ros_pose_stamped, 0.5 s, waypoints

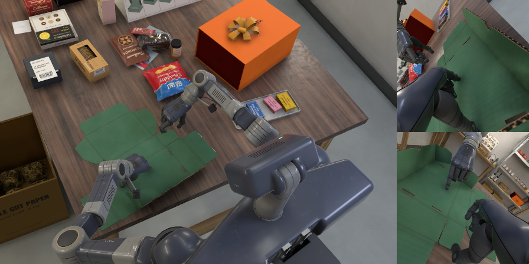R 603 -158 49, 0 16 -99, 1 99 16, 35, tips 16 11 117, 16 79 110, 6 43 74, -10 40 66, -21 39 59. L 521 49 12, 21 1 -98, -7 100 -1, 74, tips 14 15 122, 14 -105 124, 6 -44 74, -10 -40 66, -22 -39 60. Base. Camera -179 476 1496, 41 -41 -82, -60 -80 10
right_pose: {position: {x: 0.6033, y: -0.1583, z: 0.0491}, orientation: {x: -0.007, y: -0.997, z: -0.080, w: 0.002}}
right_gripper: {position: 0.0350}
right_thumb: {thumb_x: 0.0163, thumb_y: 0.0111, thumb_z: 0.1174}
right_index: {index_x: 0.0159, index_y: 0.0789, index_z: 0.1098}
right_middle: {middle_x: 0.0062, middle_y: 0.0435, middle_z: 0.0744}
right_ring: {ring_x: -0.0100, ring_y: 0.0400, ring_z: 0.0660}
right_little: {little_x: -0.0213, little_y: 0.0389, little_z: 0.0593}
left_pose: {position: {x: 0.5215, y: 0.0485, z: 0.0118}, orientation: {x: -0.036, y: 0.994, z: 0.000, w: 0.105}}
left_gripper: {position: 0.0743}
left_thumb: {thumb_x: 0.0143, thumb_y: 0.0149, thumb_z: 0.1220}
left_index: {index_x: 0.0139, index_y: -0.1055, index_z: 0.1236}
left_middle: {middle_x: 0.0061, middle_y: -0.0435, middle_z: 0.0742}
left_ring: {ring_x: -0.0099, ring_y: -0.0401, ring_z: 0.0660}
left_little: {little_x: -0.0216, little_y: -0.0392, little_z: 0.0596}
base: {forward: 0.0000, left: 0.0000, turn_left: 0.000}

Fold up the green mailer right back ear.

right_pose: {position: {x: 0.6060, y: -0.1623, z: 0.0400}, orientation: {x: -0.007, y: -0.997, z: -0.079, w: 0.001}}
right_gripper: {position: 0.0306}
right_thumb: {thumb_x: 0.0157, thumb_y: 0.0154, thumb_z: 0.1083}
right_index: {index_x: 0.0161, index_y: 0.0778, index_z: 0.1075}
right_middle: {middle_x: 0.0063, middle_y: 0.0435, middle_z: 0.0742}
right_ring: {ring_x: -0.0100, ring_y: 0.0399, ring_z: 0.0668}
right_little: {little_x: -0.0213, little_y: 0.0389, little_z: 0.0603}
left_pose: {position: {x: 0.5203, y: 0.0518, z: -0.0065}, orientation: {x: -0.033, y: 0.994, z: 0.006, w: 0.102}}
left_gripper: {position: 0.0597}
left_thumb: {thumb_x: 0.0171, thumb_y: 0.0100, thumb_z: 0.1237}
left_index: {index_x: 0.0167, index_y: -0.1056, index_z: 0.1242}
left_middle: {middle_x: 0.0061, middle_y: -0.0435, middle_z: 0.0743}
left_ring: {ring_x: -0.0100, ring_y: -0.0402, ring_z: 0.0663}
left_little: {little_x: -0.0213, little_y: -0.0393, little_z: 0.0599}
base: {forward: -0.0001, left: 0.0000, turn_left: 0.000}
